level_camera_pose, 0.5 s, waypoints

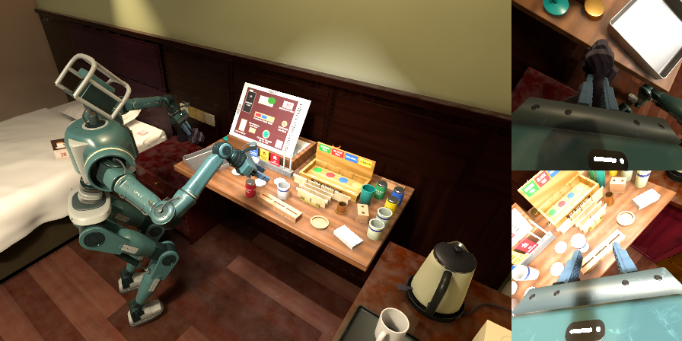R 35 754 1054, 74 64 19, 25 -1 -97, 56. L -369 875 1630, 54 82 -20, -35 0 -94, 14. Base. Camera 1239, 0 57 82, 100 0 0
R509688513574564519525499403056 L408719658554582480465500406014 B500500500

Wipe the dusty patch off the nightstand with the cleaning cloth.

L408719658554582480465500406007 B519495573
